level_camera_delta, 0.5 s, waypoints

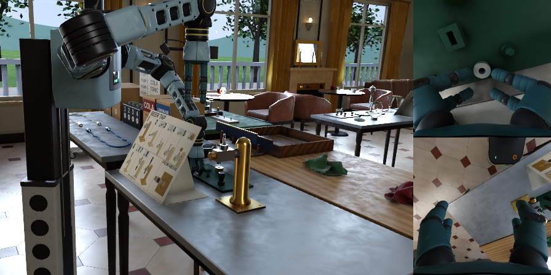R -24 124 1047, 0 100 0, -3 0 100, 112, tips 19 -66 131, 19 66 131, -19 66 131, -19 -66 131. L -31 535 1656, 0 100 0, 24 0 -97, 26, tips 19 21 109, 19 -21 109, -19 -22 110, -19 21 109. Base. Camera 544, 1 22 98, 100 -4 0

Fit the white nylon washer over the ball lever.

R500500500500500500500i500500500 L500500500500500500483t500491500i500509500m500509500r500491500 B500500500
